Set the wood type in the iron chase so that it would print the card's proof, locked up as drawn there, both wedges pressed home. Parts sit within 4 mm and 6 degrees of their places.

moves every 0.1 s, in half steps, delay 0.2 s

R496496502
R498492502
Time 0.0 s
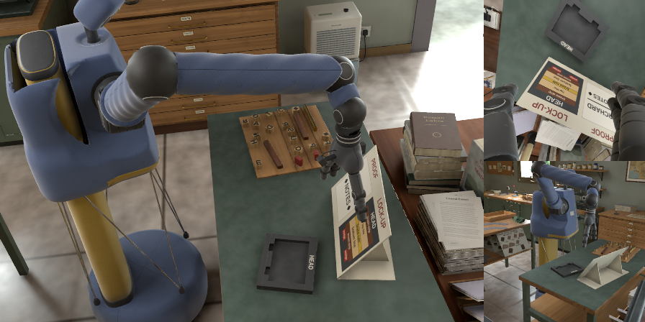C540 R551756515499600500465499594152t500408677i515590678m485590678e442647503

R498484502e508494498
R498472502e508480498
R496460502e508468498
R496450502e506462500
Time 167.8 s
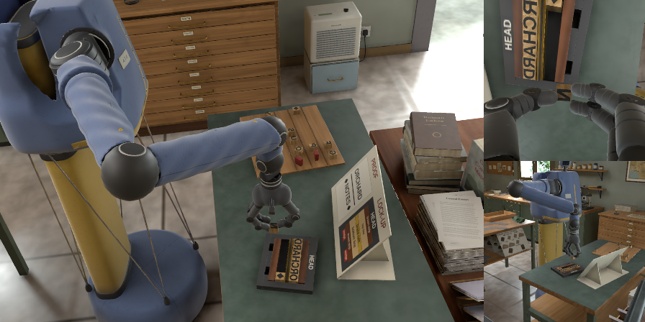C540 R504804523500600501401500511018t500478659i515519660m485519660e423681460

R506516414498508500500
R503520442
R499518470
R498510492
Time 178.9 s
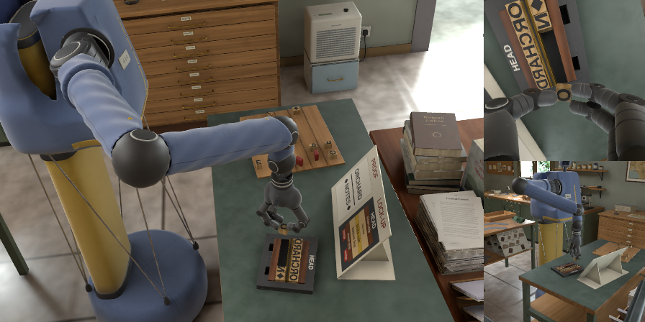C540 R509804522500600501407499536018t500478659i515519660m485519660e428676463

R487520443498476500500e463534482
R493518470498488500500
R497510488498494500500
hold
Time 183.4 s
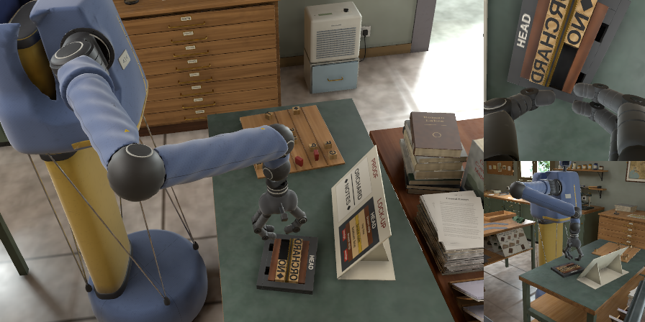C540 R507809535500600499402500479026t500475659i515523660m485524660e436681466

R496496620500456500500e580494550
R496496622500454500500e581496554
R498496622502454500500e583492562
R498498622502454502500
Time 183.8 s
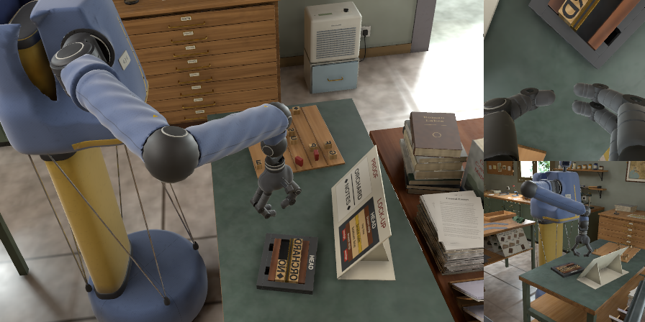C540 R506808561500600499415500447026t500475659i515523660m485524660e454679478

R496496622502456500500
R496496622502456500500
R496496622500454500500e580496586
R498498622500454500500e579494594
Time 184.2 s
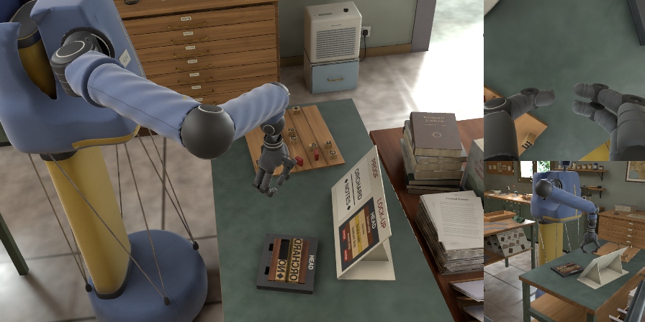C540 R506809587500600500437500422026t500475659i515523660m485524660e472678494

R498498624502454500500e571496594
R498496622502454500500
R496496620500454500500
R496496620500454500500
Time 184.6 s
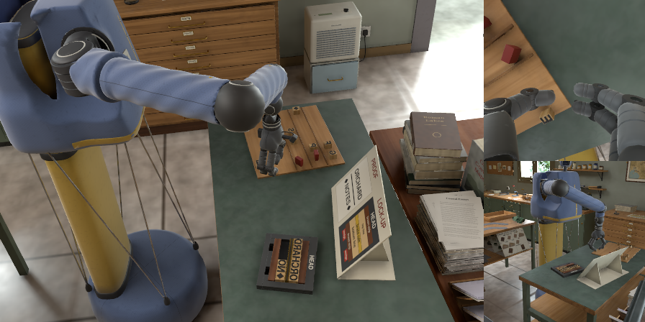C540 R505809616500600500471500404026t500475659i515523660m485524660e489676517

R498498620502456500500e551502603
R498498622502456498500e547496608
R496496622502456498500
R496496620500454500500
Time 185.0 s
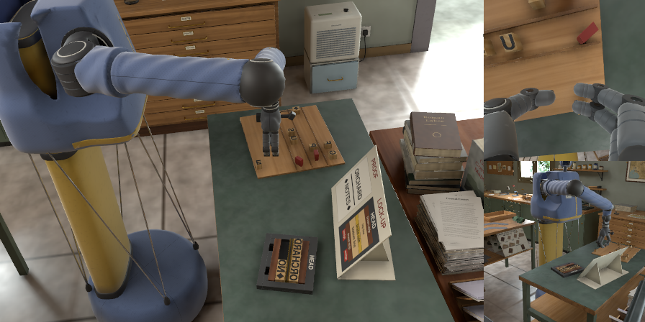C540 R505809638500600500500500400026t500475659i515523660m485524660e501676541

R498496620500454500500
R498498622502454500500e524496613
R498498622502456498500e520496613
R498496622502456498500
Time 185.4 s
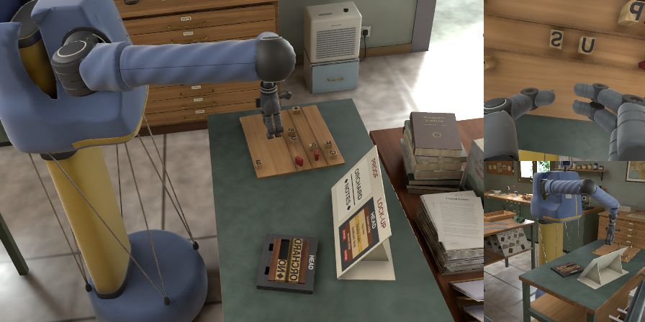C540 R504809663499600500534500406026t500475659i515523660m485524660e507675566

R496496618500456498500
R495502604500460500500
R498502586502468500500
R499506556502480498500
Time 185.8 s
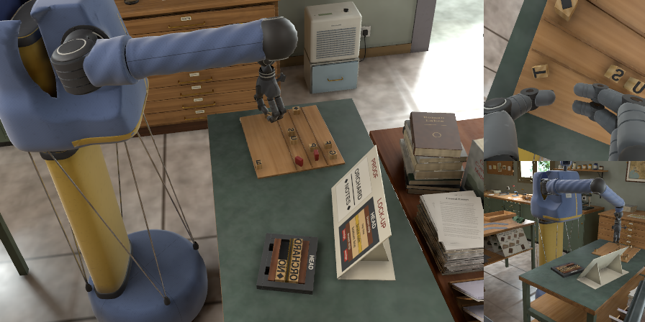C540 R503809690499600500564500423026t500475659i515523660m485524660e509675591

R499510530502490498500
R497510512
R498504504500498500500
hold
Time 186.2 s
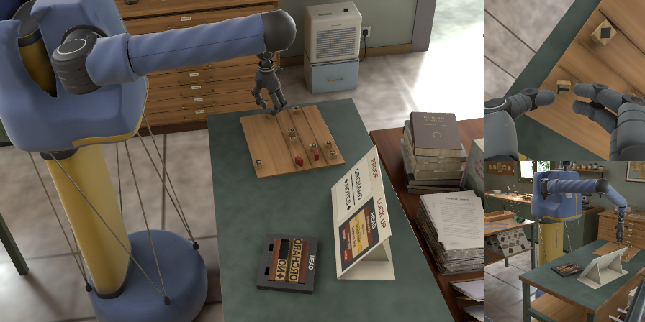C540 R503811696500600500569500428026t500475659i515523660m485524660e509676599

hold
hold
R498506500
R498514500
R498518502500498498500
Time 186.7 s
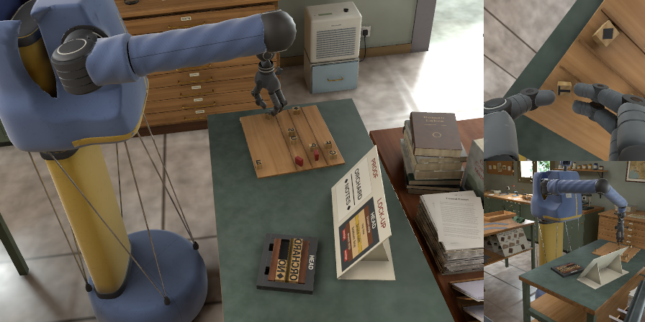C540 R503811696500600500570500428026t500475659i515523660m485524660e509677599

R498516502
R498510502
R498506502
hold
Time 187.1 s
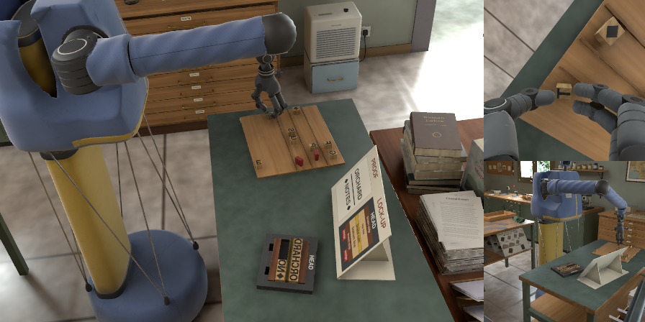C540 R503815696500600500570500429026t500475659i515523660m485524660e509679599

hold
hold
Rt500505500i500495500m500495500
hold
Ri500495500m500495500
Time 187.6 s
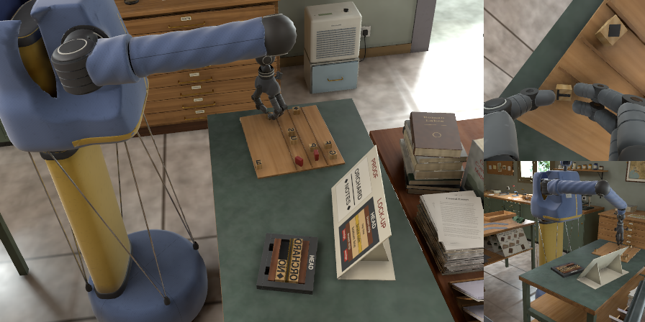C540 R503815696500600500570500429026t500475659i515523660m485524660e509679599

Rt500503500i500495500m500495500
Rt500499499i500499499m500499499
Rt500501498i500498498m500498498
R498494502t500502498i500498498
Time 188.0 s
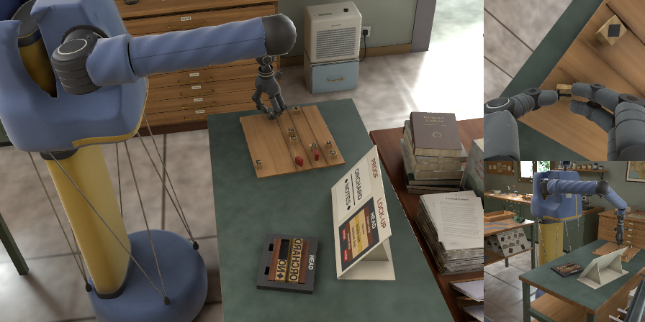C540 R503815696501600500570500429018t500478659i515519661m485519661e509679599

R498482502t500503499i500497499m500498499
R498466500500502500500
R498450496500504500500
R499446480500508500500
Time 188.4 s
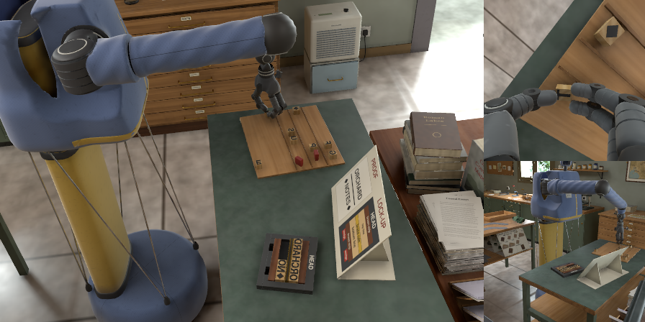C540 R503811696500600500570500428018t500478659i515519660m485519660e509677599

R498460458500516502500
R499476430500528502500
R501488404500540500500
R500496388500544500500
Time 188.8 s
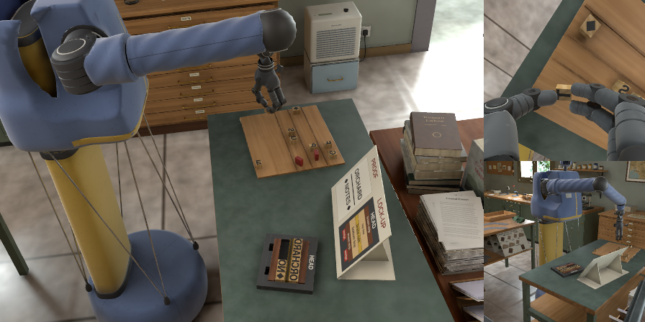C540 R503803684500600501558500418018t500478659i515519660m485519660e509672588

R498500382500546500500e486502383
R498500382498548502500e482506385
R498498382498548502500e476506383
R500498382498548502500
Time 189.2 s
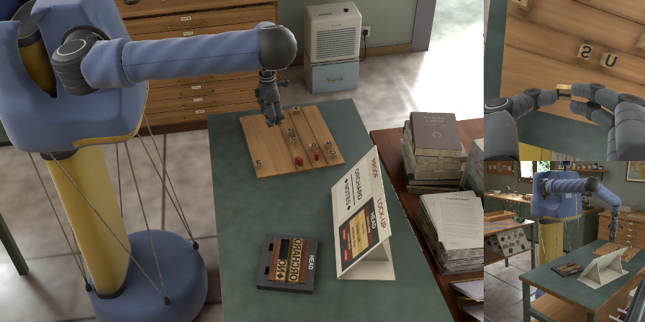C540 R504803659500600501526501403018t500478659i515519660m485519660e506673563

R500498382498548500500
R500498382498548500500
R498498382500548500500e450504383
R498498384500546502500
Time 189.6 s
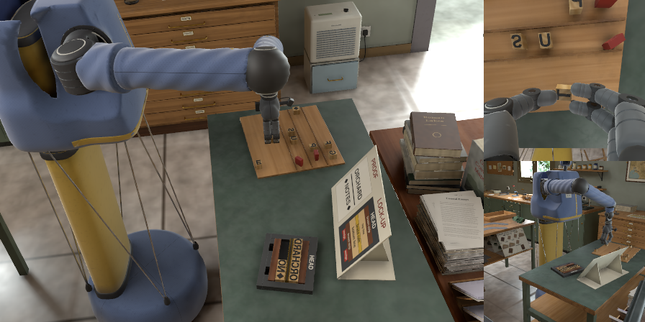C540 R505804636500600501495501400018t500478659i515519660m485519660e499674537

R500498384498546502500
R500498384498548500500
R498498382498548500500e429504396
R498498380498548500500e423502396
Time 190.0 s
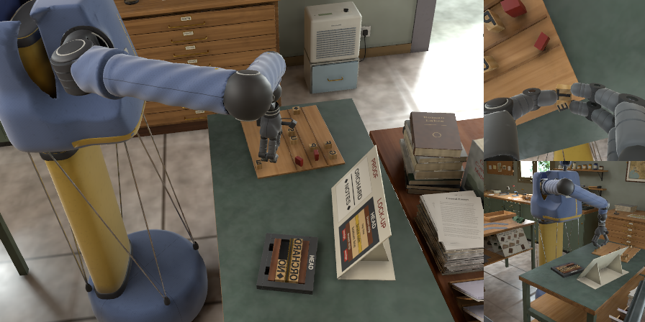C540 R505804611500600501461501408018t500478659i515519660m485519660e486675513

R500498382498546500500e421506404
R500498382498548500500e416508408
R500498382500548500500e412510414
R500496384500548500500
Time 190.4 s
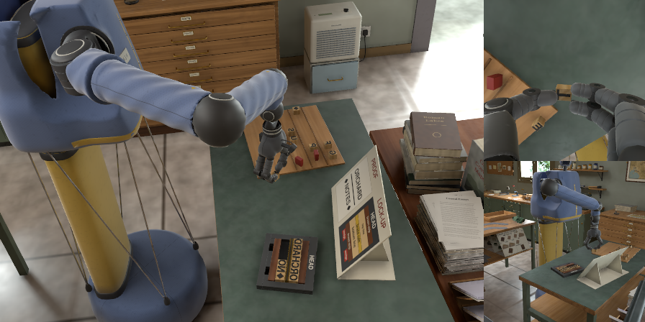C540 R506804585500600500431500427018t500478659i515519660m485519660e469676492

R498498382498548500500
R498498382498546500500
R500496382498548500500e413510440
R500498382498548500500e415508446
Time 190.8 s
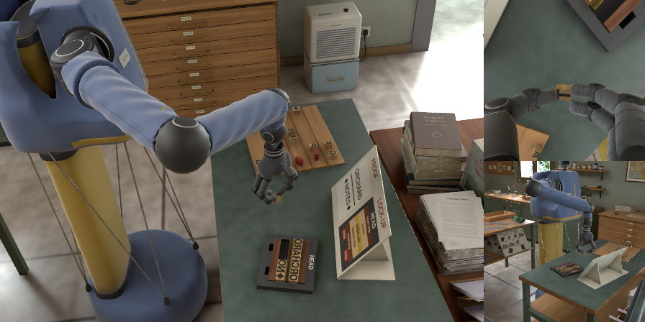C540 R506804559500600501410500455018t500478659i515519660m485519660e450679475

R500498382498548500500e420510454
R500498384498546500500e420514456
R500498388498546500500e430514464
R497506396498542500500e437516471
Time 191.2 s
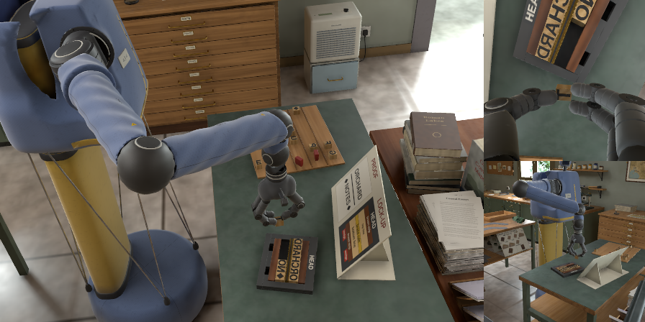C540 R507804530500600501400500493018t500478659i515519660m485519660e433680464

R498516416498534500500e455516480
R499522444498522500500e475516489
R499518474498512500500e494508498
R500510492
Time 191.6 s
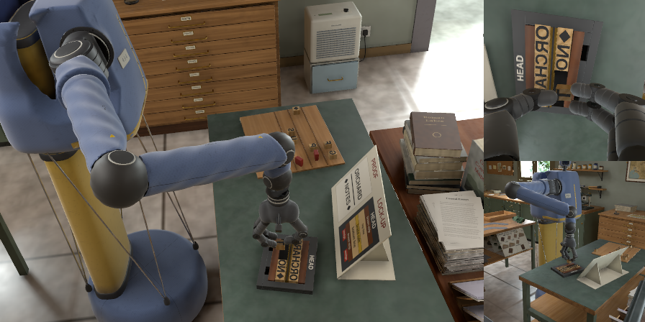C540 R507808514500600500401499515018t500478659i515519660m485519660e422683460

hold
hold
hold
hold
